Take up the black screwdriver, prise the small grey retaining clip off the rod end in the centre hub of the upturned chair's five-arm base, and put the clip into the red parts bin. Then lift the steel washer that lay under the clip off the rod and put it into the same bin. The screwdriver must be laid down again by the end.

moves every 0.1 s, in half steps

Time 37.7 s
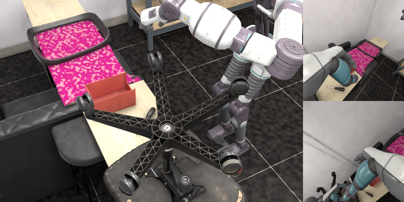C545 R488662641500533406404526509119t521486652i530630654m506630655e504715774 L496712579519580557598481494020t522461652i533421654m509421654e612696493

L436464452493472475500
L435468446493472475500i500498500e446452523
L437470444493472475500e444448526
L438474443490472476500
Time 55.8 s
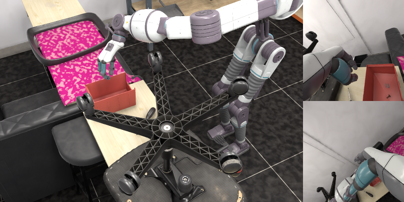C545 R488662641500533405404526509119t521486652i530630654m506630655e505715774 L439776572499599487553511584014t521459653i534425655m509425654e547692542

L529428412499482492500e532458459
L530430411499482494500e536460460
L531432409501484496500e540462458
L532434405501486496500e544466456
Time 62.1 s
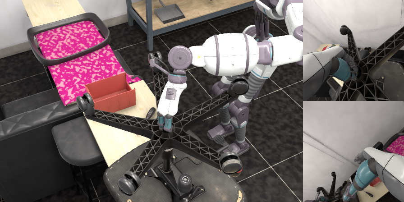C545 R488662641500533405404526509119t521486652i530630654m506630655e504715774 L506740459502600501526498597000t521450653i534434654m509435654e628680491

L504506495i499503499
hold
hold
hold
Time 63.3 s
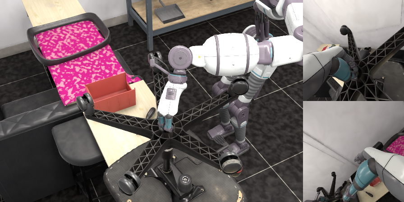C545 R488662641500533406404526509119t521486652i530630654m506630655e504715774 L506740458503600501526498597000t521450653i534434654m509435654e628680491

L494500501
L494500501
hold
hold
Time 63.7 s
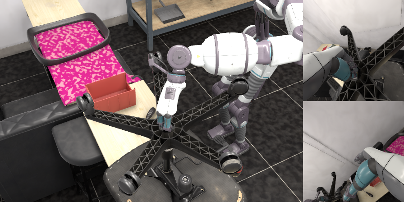C545 R488661641500533406404526509119t521486652i530630654m506630655e504715774 L505739459503600501525498597000t521449653i533436654m509435654e627680491

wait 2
L501500498t501496499i500501500m500500499
L503498500502500501500t501500499i500497500m500497500
L504498501t501505500i500494500m500495500
Lt500507501i500494501m500495501
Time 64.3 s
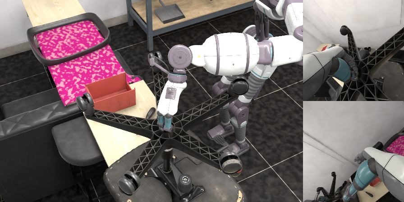C545 R488662641500533406404526509119t521486652i530630654m506630655e504715774 L506739459502600502525498597000t521450652i533433654m509432654e628680491

Lt500506501
hold
hold
L499502502
L500506500
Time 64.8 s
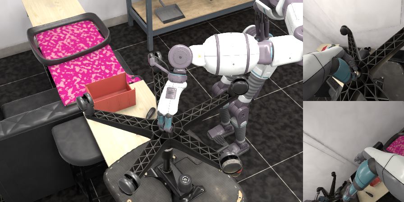C545 R488662641500533406404526509119t521486652i530630654m506630655e504715774 L506739459502600502525498597006t521456653i533429655m509429654e628680491

L500508500
L500508500
L500508500
hold
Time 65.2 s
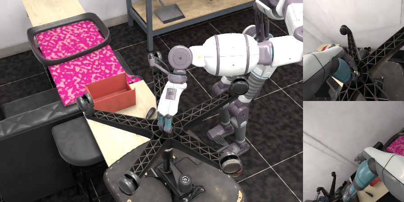C545 R488661641500533406404526509119t521486652i530630654m506630655e504715774 L506740459502600502525498597006t521456653i533429655m509429654e628681491

Li500499499
Lm500499500
hold
Lt500498500i500501500m500501501
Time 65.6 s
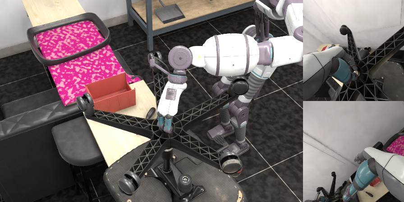C545 R488662641500533406404526509119t521486652i530630654m506630655e504715774 L506740459502600501525498597006t521455653i533429654m509430654e628681491

Lt500495500i500503501m500503501
hold
Lt500495500i500505500m500499500
Lt500499499i500501499m500501499
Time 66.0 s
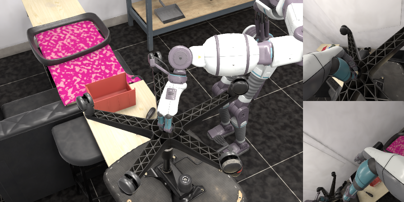C545 R488662641500533406404526509119t521486652i530630654m506630655e504715774 L506740459502600501525498597000t521452654i533432655m509431655e628681491

Lt501494498i500502499m500503499
Lt501495498m500504499
hold
hold
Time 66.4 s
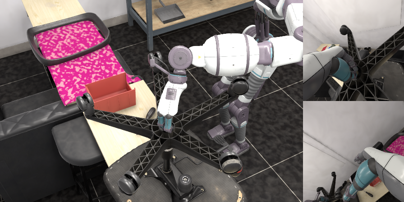C545 R488662641500533406404526509119t521486652i530630654m506630655e504715774 L506740459502600501526498597000t521450653i534433654m509432654e628681491

L500504500
Li499502499
hold
L500502500
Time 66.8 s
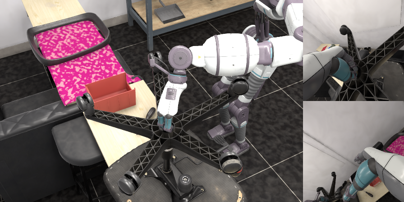C545 R488662641500533406404526509119t521486652i530630654m506630655e504715774 L506740459502600502525498597000t521450653i533432654m509434653e628681491

hold
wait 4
L500500497
L500498497
hold
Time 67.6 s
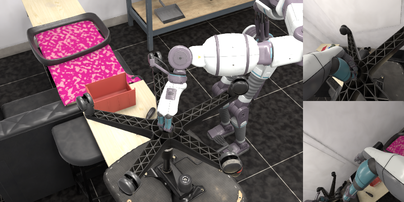C545 R488662641500533406404526509119t521486652i530630654m506630655e504715774 L506740459502600502525498597000t521449652i533433654m509434653e628681491

hold
hold
hold
Lt500497499
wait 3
L502502501
L502502504
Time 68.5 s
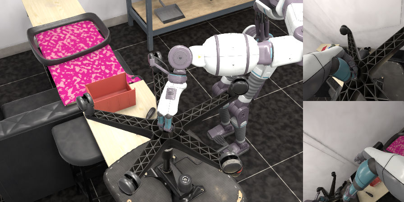C545 R488662641500533406404526509119t521486652i530630654m506630655e504715774 L506740459502600502525498597000t521449652i533432654m509434653e628681491

L502502504t501497499
L502502504
hold
hold
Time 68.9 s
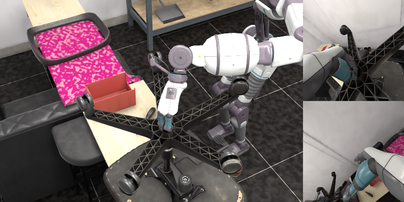C545 R488662641500533406404526509119t521486652i530630654m506630655e504715774 L506740459502600502525498597000t522448652i533431655m509434653e628681491

hold
L500500500t501495498i499506498m500502499
L500500497t501493498m500503499
L498500496
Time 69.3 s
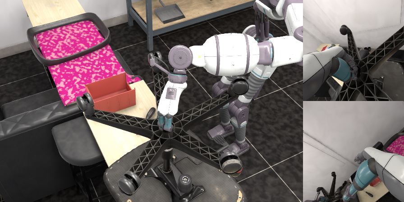C545 R488662641500533406404526509119t521486652i530630654m506630655e504715774 L506740459502600502525498597000t522448652i534432654m509435653e628681491

L498500496t500496499i499504499m500501500
Lt500498499i500502499m500499500
hold
hold
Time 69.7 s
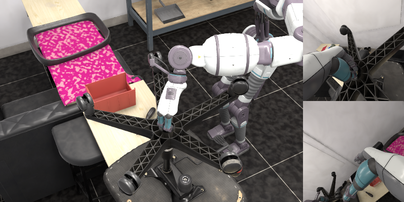C545 R488662641500533406404526509119t521486652i530630654m506630655e504715774 L506740459502600502525498597000t521449652i534433654m509434653e628681491

hold
L498500499
L498498499i499502500
L498496499
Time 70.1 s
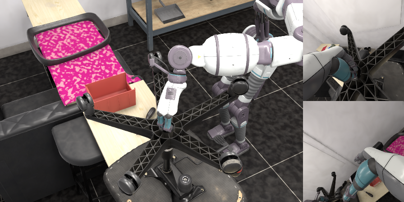C545 R488662641500533406404526509119t521486652i530630654m506630655e504715774 L506739459502600502525498597000t521449652i534433654m509434653e628681491

L500496500t501497499
L500494500
L500494500t501498500
L500492500t500498500
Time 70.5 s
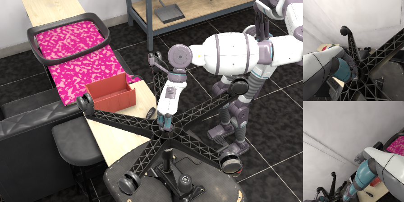C545 R488662641500533406404526509119t521486652i530630654m506630655e504715774 L506738459502600502525498597000t522448652i533433654m509433653e628680491

L500490500t500496499i500502499m500501500
L500482500t501495499i500503499m500502500
L500476500t501494498m499503499e500486503
L500482500t501493498i499504499
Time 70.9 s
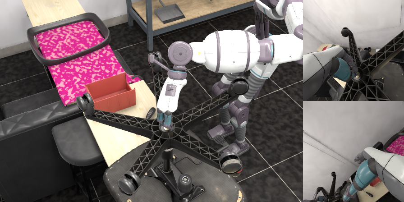C545 R488661641500533406404526509119t521486652i530630654m506630655e504715774 L506734459502600502526498597000t522447652i534434654m509434653e628679492

Lt500495498i499503499
Lt500501500i500501500m500499500
hold
hold
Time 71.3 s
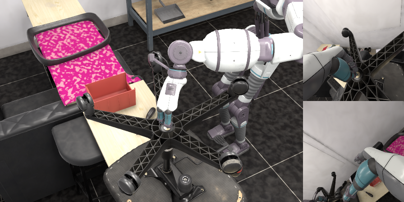C545 R488662641500533406404526509119t521486652i530630654m506630655e505715774 L506734459502600502525498597000t522448652i534434654m508433653e628678492

hold
L502504501t500500501i500500499
L502510501t500503501i500498500m500498501
L502514501t500506501i500496500m501496501
L500516500t500507501i500495501
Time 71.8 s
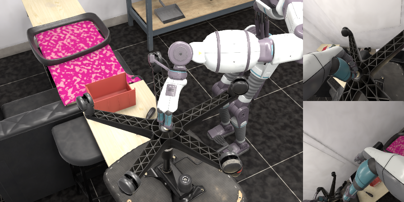C545 R488662641500533406404526509119t521486652i530630654m506630655e505715774 L506736459502600502525498597000t521450653i534433654m509432654e628679492

L500516500t500505500m500497500
L500514500
L500510500
L499508502
